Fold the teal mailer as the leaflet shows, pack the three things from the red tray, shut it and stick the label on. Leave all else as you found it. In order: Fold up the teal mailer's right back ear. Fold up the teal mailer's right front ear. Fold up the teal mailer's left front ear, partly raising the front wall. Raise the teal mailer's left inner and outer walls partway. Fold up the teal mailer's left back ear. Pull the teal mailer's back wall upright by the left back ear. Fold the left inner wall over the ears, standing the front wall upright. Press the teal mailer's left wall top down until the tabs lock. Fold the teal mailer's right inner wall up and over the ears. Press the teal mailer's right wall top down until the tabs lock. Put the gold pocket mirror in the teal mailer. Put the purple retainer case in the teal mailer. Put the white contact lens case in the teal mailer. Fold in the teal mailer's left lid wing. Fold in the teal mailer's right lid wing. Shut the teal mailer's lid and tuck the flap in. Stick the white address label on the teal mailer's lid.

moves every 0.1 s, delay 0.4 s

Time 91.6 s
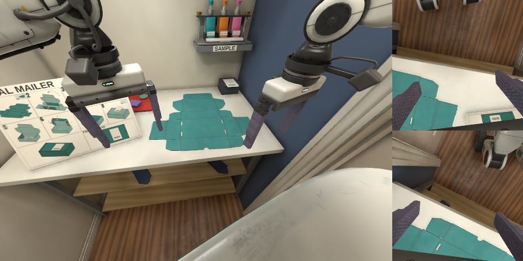C545 R550573317500600500410500456128e606483273 L456568314500600500410500456128e404517262 E473545

hold
E490496
E465484
E432469
E402456
E384448
E384448
E402455
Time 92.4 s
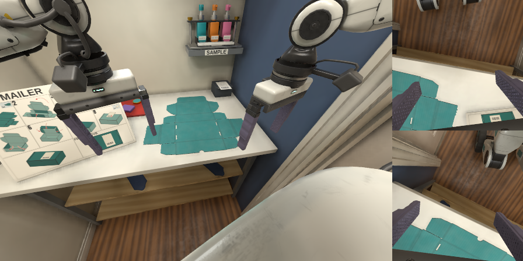C541 R538574322500600500417500445128e600484286 L446569308500600500417500445128e401518249 E466542

E434470
hold
hold
hold
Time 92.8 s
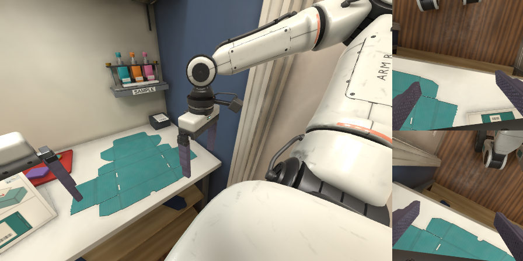C529 R491578329500600500453500412128e562489326 L416574272500600500453500412128e404522200 E438529

hold
hold
hold
R498493481e498505506
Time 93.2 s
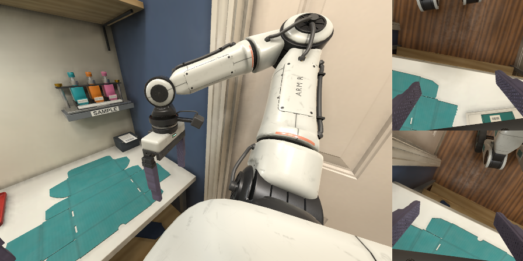C526 R479579327500600500463500407128e550490333 L411575262500600500464500407128e408523189 E431526

R496486463e494508512
R496484458e488504510
R496484457e484497504
R495484457e479494501
R496485460e479495502
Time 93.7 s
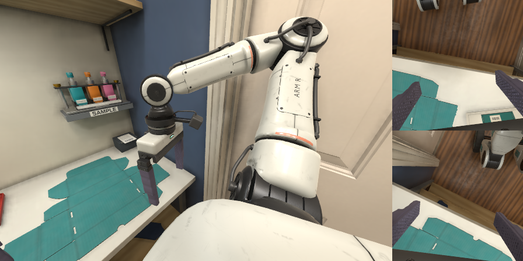C526 R478576319500600500464500407128e549492335 L411575262500600500464500407128e408523189 E431526

R498490475e487498502
hold
hold
hold
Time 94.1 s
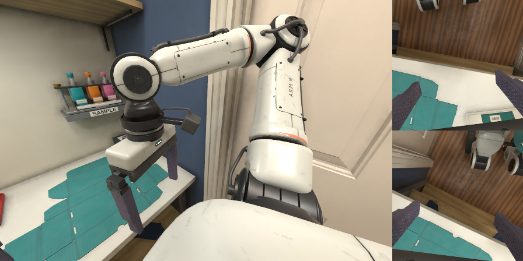C526 R476569301500600501464501407128e541489336 L411575262500600500464500407128e408523189 E431526

hold
Re503493491
Re507485480
Re508482475
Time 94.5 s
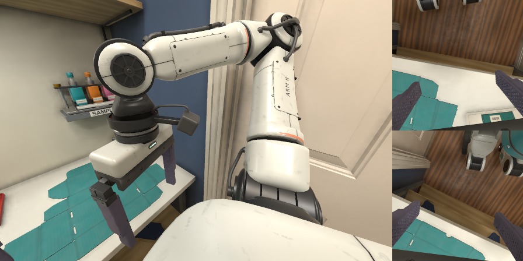C526 R476568299500600500463500407128e540489336 L411575262500600500464500407128e408523189 E431526

Re507483475
hold
hold
hold
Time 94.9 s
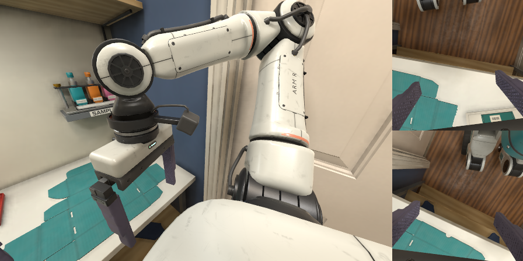C526 R476568299500600500463500407128e542484329 L411575262500600500464500407128e408523189 E431526

E505502
E524508
E554517
E587527
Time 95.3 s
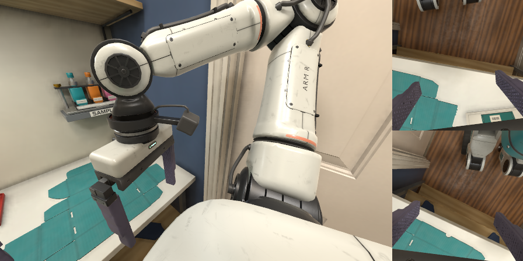C526 R476569299500600500463500407128e543482325 L411575262500600500464500407128e408523189 E431526

E615536
E633542
E638543
E630541
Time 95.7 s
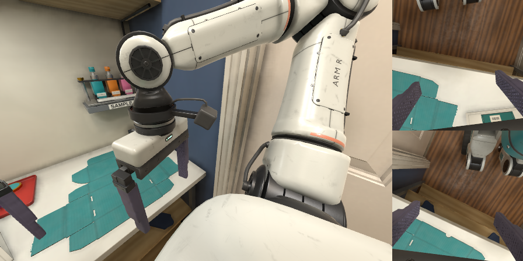C529 R489567302500600500446500416128e561480315 L419574278500600500446500416128e402522207 E442529

E609534
E577524
hold
hold
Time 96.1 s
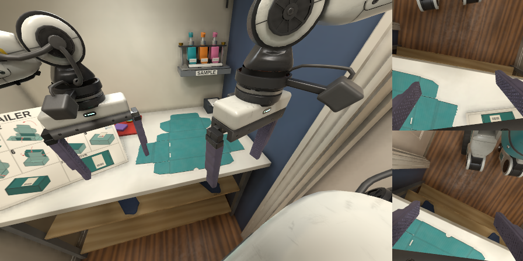C540 R531564296500600500409500460128e598477268 L460570315500600500409500459128e405518265 E476540

hold
hold
hold
hold
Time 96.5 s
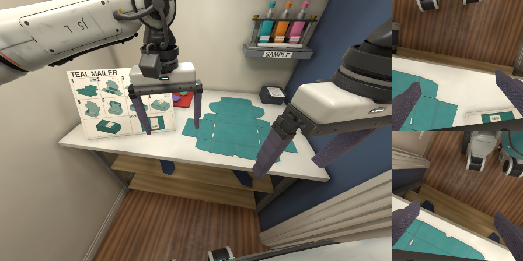C544 R547562286500600500401500485128e604475241 L483568323500600500401500485128e418517289 E491545

hold
B500500502
B499500511
B498500526
R499500500 L499500500 B496500540
B495500552
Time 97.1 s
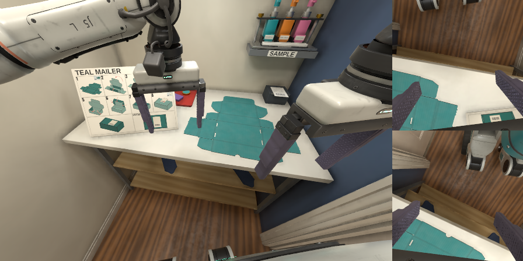C545 R547562286500600500401500485128e604475241 L483568323500600500401500485128e418517289 E491545

R499500500 L499500499 B494500561
B494499568
L499500500 B494499570
B494500569
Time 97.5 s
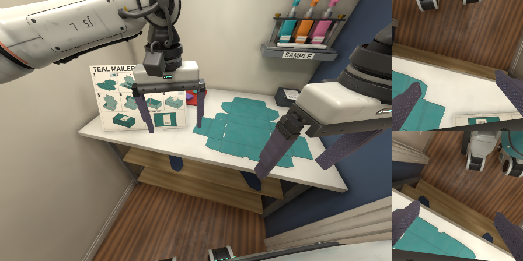C545 R547562286500600500401500485128e604475241 L483568323500600500401500485128e418517289 E491545

B494500564
B495500557
B496500547
L501500500 B497500534
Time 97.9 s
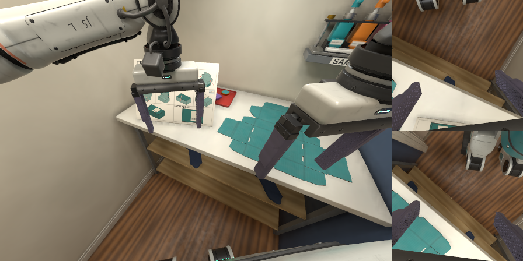C545 R547562286500600500401500485128e604475241 L483568323500600500401500485128e417517289 E491545

L501500500 B499499519
B502500507
R501500500 L502500501 B510500505
B522500511
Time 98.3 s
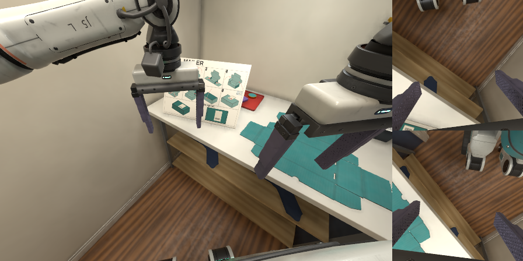C545 R547562286500600500401500485128e604475241 L483568323500600500401500485128e418517289 E491545

B535500519
B546501526
L499501501 B554502530
B559502532
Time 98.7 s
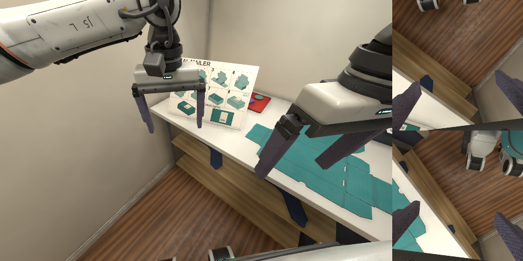C544 R547562286500600500401500485128e604475242 L483568323500600500401500485128e418517290 E491545

B561502533
B559502533
B554502530
B547501526
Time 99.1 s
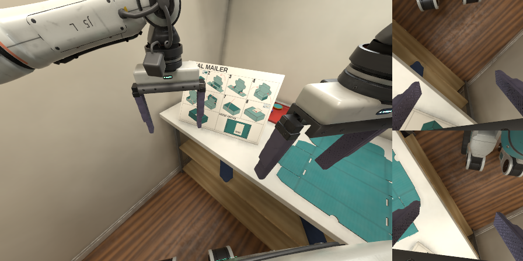C545 R547562286500600500401500485128e604475241 L483568323500600500401500485128e418517290 E491545

B537500521
B525500514
B512500507
B503500500
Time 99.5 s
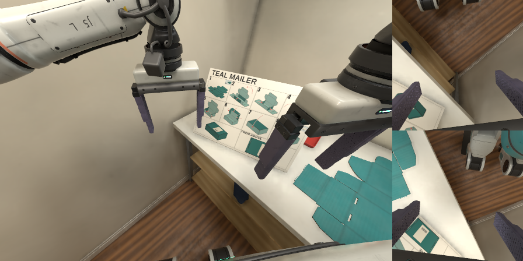C545 R547562286500600500401500485128e604475241 L483569323500600500401500485128e418517289 E491545

B500500492
B500500484
B502500477
R501500500 L501500500 B503500470
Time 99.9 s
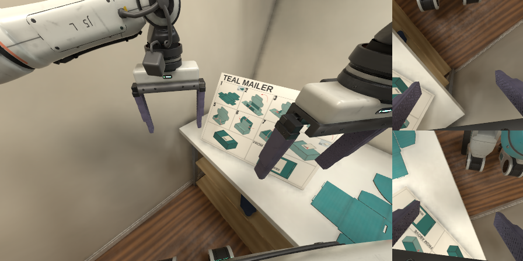C545 R547562286500600500401500485128e604475241 L483568323500600500401500485128e418517289 E491545

B504500463
B504500457
B504500451
B505500445
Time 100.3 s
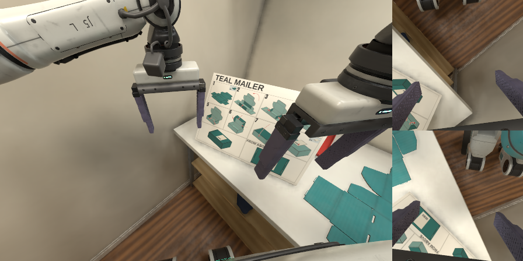C545 R547562286500600500401500485128e604475241 L483568323500600500401500485128e418517289 E491545

B505500440
L501500501 B506500435
B506500430
B506499427
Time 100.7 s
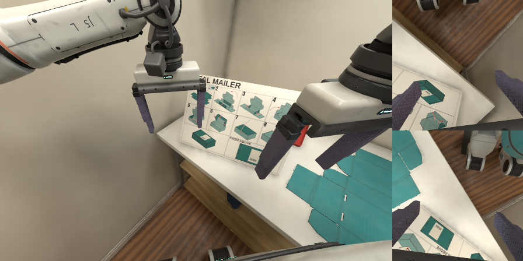C545 R547562286500600500401500485128e604475241 L484568323500600500401500485128e418517290 E491545

R501500499 B506499424
B506499422
R500500500 B507500420
B507500420
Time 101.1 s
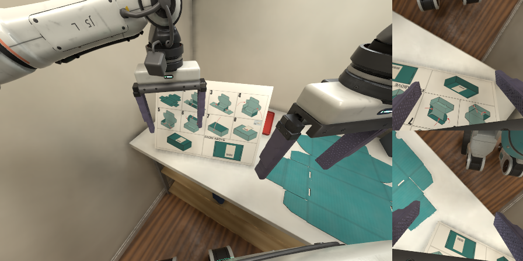C545 R547562286500600500401500485128e604475241 L484568323500600500401500485128e419517290 E491545

B507500419
B507499420
B506499421
B506499423
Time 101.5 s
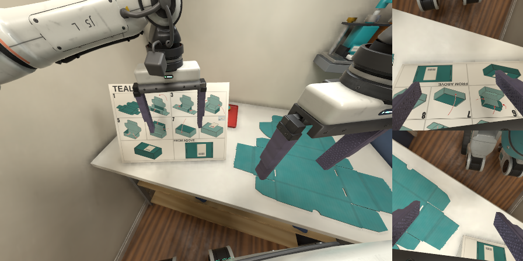C545 R547562286500600500401500485128e604475241 L484568323500600500401500485128e419517290 E491545

B506500425
B506500428
B506500432
B506500437
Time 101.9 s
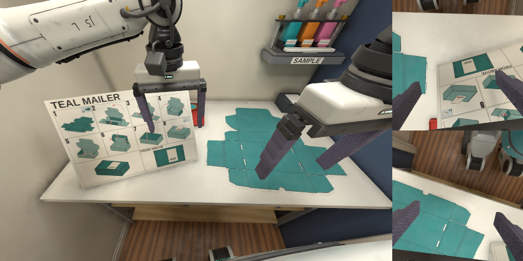C545 R547562286500600500401500485128e604475241 L484568323500600500401500485128e418517290 E491545

B505500442
B504499447
B504499453
R500500500 B503500459
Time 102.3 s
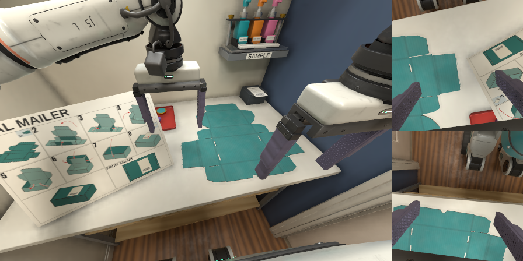C545 R547562286500600500401500485128e604475241 L484568323500600500401500485128e418517290 E491545

L499500500 B503500466
B502500473
B502500480
B501500487
